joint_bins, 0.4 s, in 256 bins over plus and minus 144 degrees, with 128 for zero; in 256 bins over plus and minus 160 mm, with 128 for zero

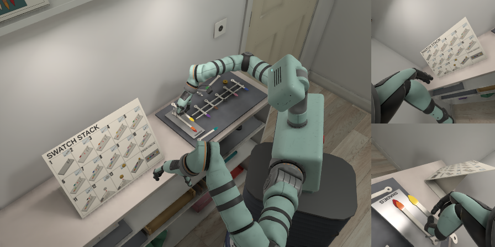R joints 70 62 -45 106 107 -76 16, 540 -140 86, 0 0 -100, 51 86 0, 0, tips 15 30 91, 15 48 92, 6 36 57. L joints 27 107 29 114 137 -109 73, 420 356 329, 0 0 -100, -100 0 0, 81, tips 13 10 103, 18 -89 104, 3 -90 105. Torso joints 167. Base. Camera 235 859 1184, 19 -64 -75, -96 -29 0

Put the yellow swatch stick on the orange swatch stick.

127 127 128 126 130 129 127 0 128 128 128 128 128 128 128 128 128 128 128 128 128 128 128 128 255 128 128 128 128 128 128 128 128 128 128 128 128 128
